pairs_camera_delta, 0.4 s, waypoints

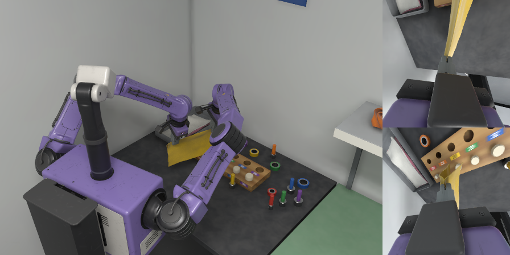R 95 3 1685, -14 63 76, 45 72 -52, 2. L -67 54 1616, -13 63 77, 46 72 -52, 2. Base. Camera 1159, -2 -82 -57

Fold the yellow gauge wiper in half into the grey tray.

R: position x=+0 y=-3 z=+3 rotation rx=+0.3 ry=-0.6 rz=-0.9 grip=-2 | L: position x=+1 y=-1 z=+0 rotation rx=+0.4 ry=-1.0 rz=-0.6 grip=-2 | base forward=+0 left=+0 turn_left=+0.0
